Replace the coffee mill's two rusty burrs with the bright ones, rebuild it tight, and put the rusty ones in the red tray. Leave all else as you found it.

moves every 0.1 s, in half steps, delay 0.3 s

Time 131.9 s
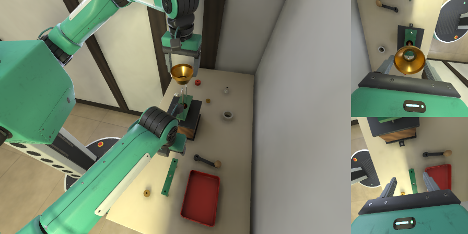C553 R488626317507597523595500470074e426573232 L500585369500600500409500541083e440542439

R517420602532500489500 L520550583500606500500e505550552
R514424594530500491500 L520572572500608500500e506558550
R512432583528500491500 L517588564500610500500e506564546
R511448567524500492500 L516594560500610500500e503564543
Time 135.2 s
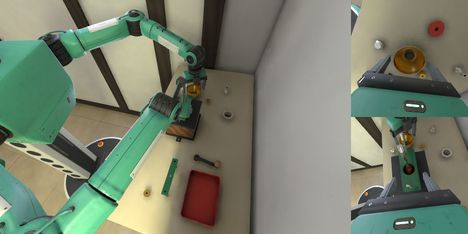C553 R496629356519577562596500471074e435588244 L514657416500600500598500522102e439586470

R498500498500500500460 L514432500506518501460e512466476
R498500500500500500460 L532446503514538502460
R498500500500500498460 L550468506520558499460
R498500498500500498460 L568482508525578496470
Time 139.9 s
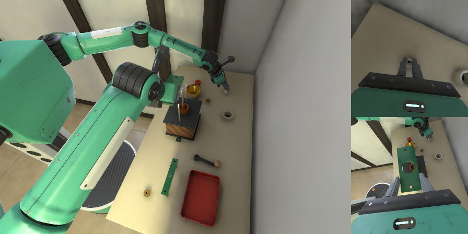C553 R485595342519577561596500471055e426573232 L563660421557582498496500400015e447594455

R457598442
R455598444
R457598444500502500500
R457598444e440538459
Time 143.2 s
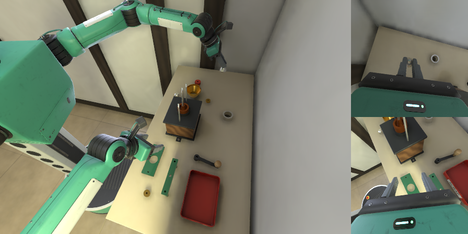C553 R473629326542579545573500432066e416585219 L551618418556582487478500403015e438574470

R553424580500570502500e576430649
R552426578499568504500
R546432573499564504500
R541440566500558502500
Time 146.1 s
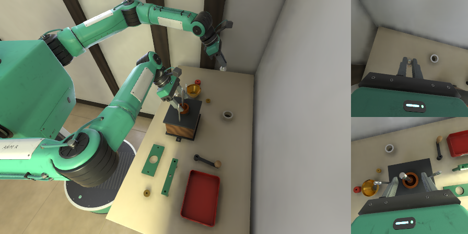C553 R500629364555582483470500405066e446576283 L551618418556582487478499403015e438574470

R496524497
R496526497
R498522498500498500500
R498512498
R498504498
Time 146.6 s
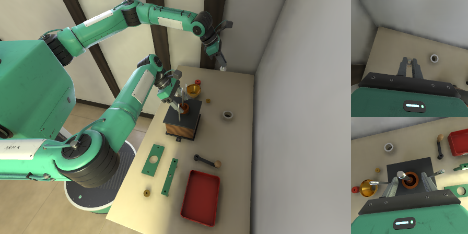C553 R500632364555582483470500405066e446578283 L551618418556582487478499403015e438574470

R496502499500500500460
R498500500500500500460
R498500498500500500460
R498500498500500498490
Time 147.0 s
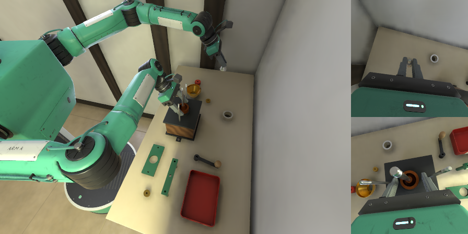C553 R500636364555582483471500404066e446580283 L551618418556582487478499403015e438574470

R498500498500500500490
R498500498500500500490
hold
hold
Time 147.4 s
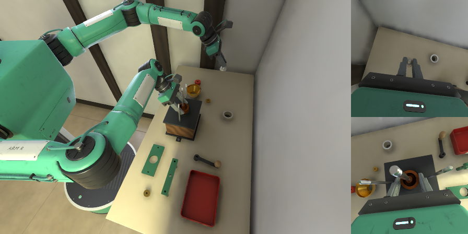C553 R500636364555582483471500404050e446580283 L551618418556582487478499403015e438574470

hold
R498484498
R498462498
R496434497
R494416497
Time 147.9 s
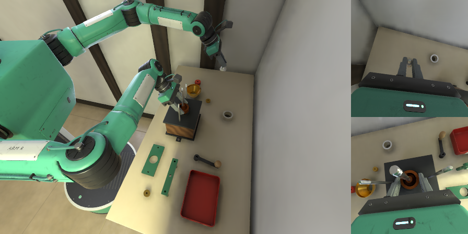C553 R500635364555582483471500404050e446580283 L551618418556582487478499403015e438574470

R496404497e493448505
R498402498
R498404500
R496408497
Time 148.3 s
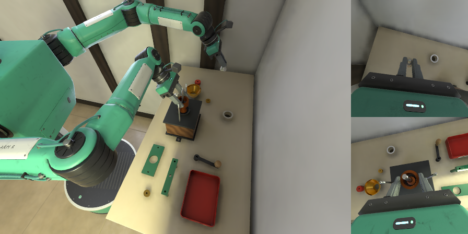C553 R500619364555582483471500404050e445571283 L551618418556582487478499403015e438574470

R497414493500502500500
R498426486500504500500
R501454468500510498500 L496496497
R505486446500518498500
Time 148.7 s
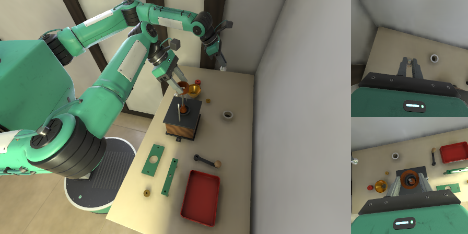C553 R500602363555582483471500404050e444563284 L551618418556582487478499403015e438574470

R510520419500526500500
R512544396500532500500
R511556386500534500500
R512558382500536500500
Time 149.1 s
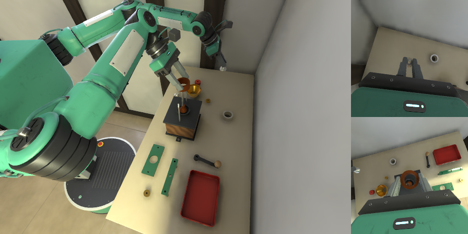C553 R501595355553582478462500408050e442559281 L551618418556582487478499403014e438574470

R512556382500538500500
R510558384500538500500
R510558384500538500500
R512556384500538500500
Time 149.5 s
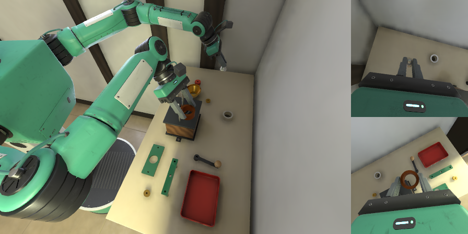C553 R504609328544582464436500423050e441567264 L551618418556582487478500403014e438574470

R512556384500536500500e486528453
R510558384500536500500
R510556384500538500500
R509556388500538500500
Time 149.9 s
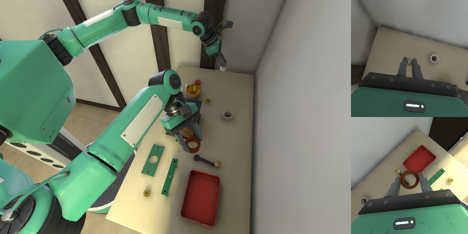C553 R507620306534582454419500441050e439572254 L551618418556582487478499403014e438574470

R510556394500534500500
R508556408500530500500
R505560436498520500500
R502562464498512498500
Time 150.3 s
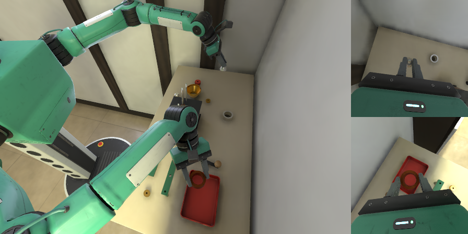C553 R509633282520582447406500465050e435579244 L551618418556582487478500403014e438574470

R500552486
R499532496
R498512502
hold
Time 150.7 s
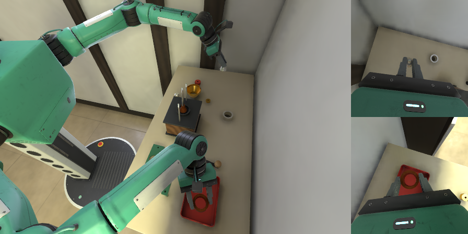C553 R511647269512582444402500479050e433586241 L551618418556582487478500403014e438574470

hold
hold
R498498500
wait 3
R496508501
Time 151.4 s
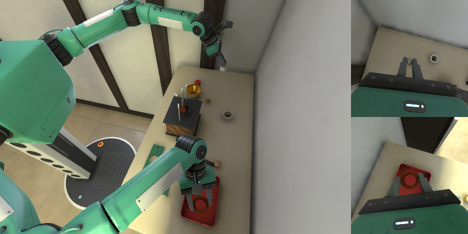C553 R511650269513582444402500478050e433589241 L551618418556582487478500403014e438574470

R496520501
R496536501
R496542501
R496538501
R496528501
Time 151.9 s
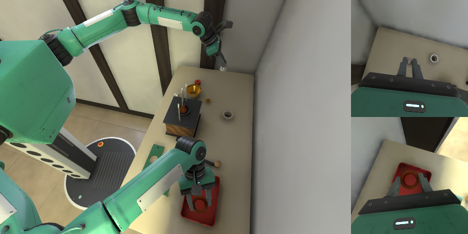C553 R510654270513582444402500478050e433590241 L551618418556582487478500403014e438574470

R498518502
R498512500
R498506500
hold
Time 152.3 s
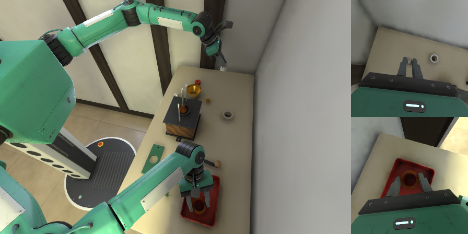C553 R510662270513582444402500478050e434594242 L551618418556582487478500403014e438574470

R498500500
hold
R498500500502500500516
hold
R498496500500500500500
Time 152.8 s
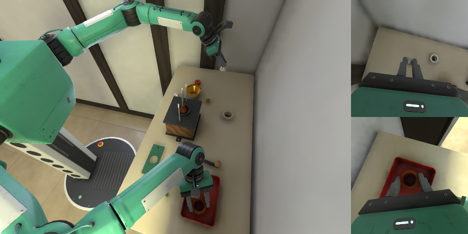C553 R510663270513582444402500478050e434595242 L551618418556582487478500403014e438574470

hold
R498494500
R498482500
R498462500
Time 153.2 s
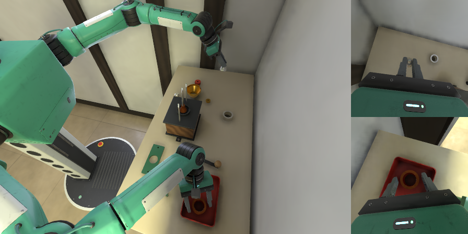C553 R510663270512582444402500478066e434595242 L551618418556582487478500403014e438574470

R497434508500496500500e502466500
R494414521500492500470e504456503
R491414553500484500500e508456514 Le505502493
R488426579500476500500
